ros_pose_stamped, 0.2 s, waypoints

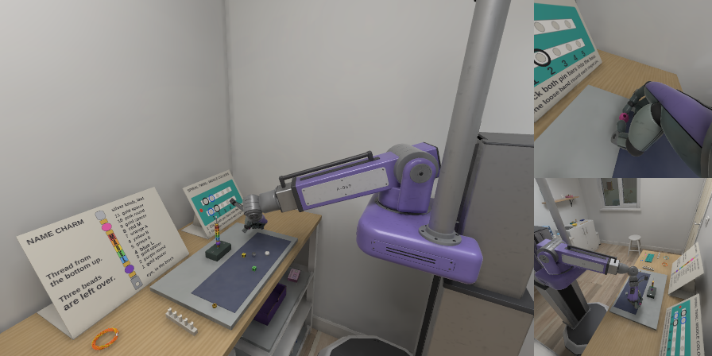R 606 75 857, 43 0 -90, 1 -100 0, 1, tips 18 32 104, 18 61 104, 7 34 82, -8 30 74, -17 32 66. Camera 37 866 1398, 49 -82 -30, -86 -51 0
pose: {position: {x: 0.6057, y: 0.0752, z: 0.8574}, orientation: {x: 0.976, y: 0.007, z: 0.219, w: 0.000}}
gripper: {position: 0.0007}
thumb: {thumb_x: 0.0177, thumb_y: 0.0321, thumb_z: 0.1039}
index: {index_x: 0.0185, index_y: 0.0611, index_z: 0.1042}
middle: {middle_x: 0.0066, middle_y: 0.0344, middle_z: 0.0818}
ring: {ring_x: -0.0081, ring_y: 0.0304, ring_z: 0.0735}
little: {little_x: -0.0175, little_y: 0.0317, little_z: 0.0659}

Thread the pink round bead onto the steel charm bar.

pose: {position: {x: 0.6034, y: 0.1180, z: 0.8926}, orientation: {x: 0.976, y: 0.016, z: 0.218, w: -0.002}}
gripper: {position: 0.0005}
thumb: {thumb_x: 0.0175, thumb_y: 0.0328, thumb_z: 0.1028}
index: {index_x: 0.0186, index_y: 0.0593, index_z: 0.1034}
middle: {middle_x: 0.0065, middle_y: 0.0349, middle_z: 0.0824}
ring: {ring_x: -0.0082, ring_y: 0.0305, ring_z: 0.0731}
little: {little_x: -0.0172, little_y: 0.0312, little_z: 0.0671}
